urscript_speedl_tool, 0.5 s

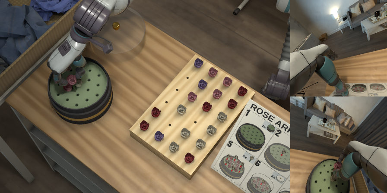R -268 1250 707, 0 100 -1, -89 0 -46, 15, tips 22 33 153, 23 81 155, 9 55 79. L 387 1146 290, 0 100 0, 30 0 95, 119, tips 21 13 152, 30 -130 154, 6 -130 154. Camera 1441, -2 89 45, 100 3 0

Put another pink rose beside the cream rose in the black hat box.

speedl(in_tool([0.005, -0.002, 0.097, 0.00, 0.00, 0.00]), a=5) # right
rq_move(254) # right
set_thumb([0.000, 0.000, 0.000]) # right
set_index([0.000, 0.000, 0.000]) # right
set_middle([0.000, 0.000, 0.000]) # right
speedl(in_tool([0.000, 0.000, 0.000, 0.00, 0.00, 0.00]), a=5) # left
rq_move(0) # left
set_thumb([0.000, 0.000, 0.000]) # left
set_index([0.000, 0.000, 0.000]) # left
set_middle([0.000, 0.000, 0.000]) # left
